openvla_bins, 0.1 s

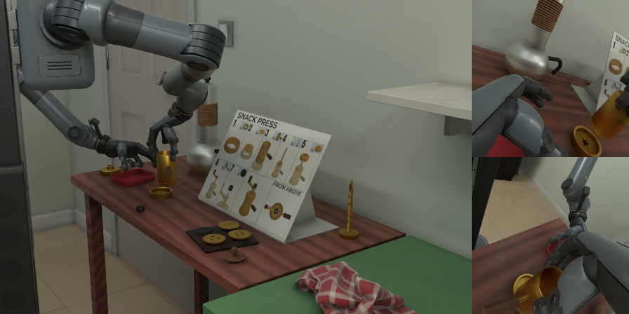R -215 -7 1834, 0 96 27, -82 -15 55, 48, tips 17 12 124, 26 73 124, 6 78 125, -14 43 56. L -304 23 1967, 54 64 -55, -79 16 -59, 90, tips 17 7 124, 28 -99 125, 6 -100 125, -13 -40 66. Base. Camera 616, 0 -96 -27

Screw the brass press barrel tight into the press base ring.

124 130 135 128 118 125 86 128 128 128 128 128 128 128 128 128 128 128 128 128 128 128 128 128 128 238 128 128 128 128 128 128 128 128 128 128 128 128 128 128 128
